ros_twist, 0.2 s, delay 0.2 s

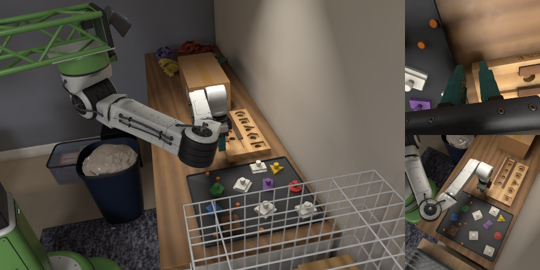R 737 -59 92, 3 -1 -100, 33 94 0, 24. Base. Camera 213 -928 852, 38 73 -57, 86 -50 -7

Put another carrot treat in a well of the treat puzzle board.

twist: {linear: {x: -0.120, y: -0.131, z: -0.039}, angular: {x: 0.01, y: 0.04, z: 0.00}}
gripper: {position: 0.024}
cmd_vel: {linear: {x: 0.000, y: 0.000}, angular: {z: 0.00}}
